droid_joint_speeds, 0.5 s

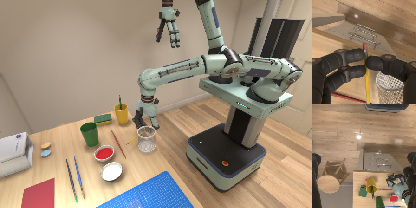R joints -9 12 9 84 -57 110 -107, 518 -234 404, 0 0 -100, 0 100 0, 152, tips 0 -92 177, 15 90 178, -15 90 178. L joints -14 76 9 37 -54 83 -64, 795 7 30, 9 -2 -100, -40 91 -6, 0, tips 0 14 159, 15 -8 160, -15 -7 160. Torso joints 415. Camera 1072 600 582, -43 -74 -52, -87 50 0

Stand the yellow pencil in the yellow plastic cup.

[0.00, 0.00, 0.00, 0.00, 0.00, 0.00, 0.00, 0.00, 0.000, 0.000, 0.000, 0.000, 0.000, 0.000, 0.000, 0.000, 0.000, -0.02, -0.26, 0.02, 0.23, 0.07, -0.11, 0.27, 1.00, 0.000, 0.000, 0.000, 0.000, 0.000, 0.000, 0.000, 0.000, 0.000, 0.000]
